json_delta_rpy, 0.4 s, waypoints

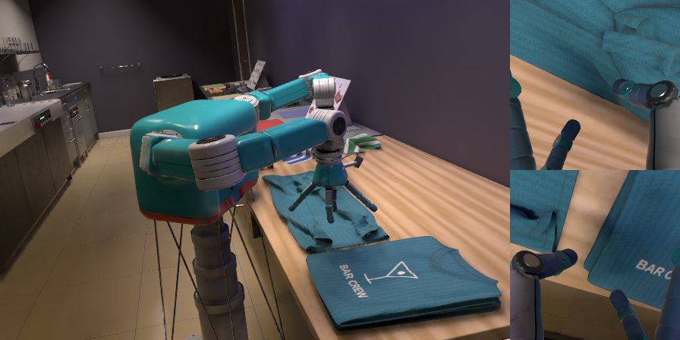R 464 -220 930, -1 1 -100, 12 -99 -1, 48, tips 0 -31 123, 96 0 109, 0 31 123, -96 0 108. L 346 254 945, -1 0 -100, -97 -23 1, 48, tips 0 31 123, 95 0 110, 0 -31 123, -95 0 110. Base. Camera 703 -1212 1357, -38 88 -29, 93 36 -11

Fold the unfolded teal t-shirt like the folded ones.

{"right": {"position": {"x": -41.1, "y": 22.4, "z": -6.4}, "rotation": {"roll": -0.6, "pitch": 0.2, "yaw": -27.8}, "grip": 0.39, "thumb": {"thumb_x": 0.0, "thumb_y": 0.2, "thumb_z": 0.0}, "index": {"index_x": 0.3, "index_y": 0.0, "index_z": -0.3}, "middle": {"middle_x": 0.0, "middle_y": 0.2, "middle_z": 0.6}, "ring": {"ring_x": 0.4, "ring_y": 0.0, "ring_z": 0.7}}, "left": {"position": {"x": 84.7, "y": -133.8, "z": -8.5}, "rotation": {"roll": 0.3, "pitch": -0.4, "yaw": 9.0}, "grip": 0.39, "thumb": {"thumb_x": 0.0, "thumb_y": -0.2, "thumb_z": 0.0}, "index": {"index_x": 1.5, "index_y": 0.0, "index_z": -1.5}, "middle": {"middle_x": 0.0, "middle_y": -1.0, "middle_z": 0.0}, "ring": {"ring_x": -2.1, "ring_y": 0.0, "ring_z": -2.0}}, "base": {"forward": 1.6, "left": 0.0, "turn_left": 0.0}}
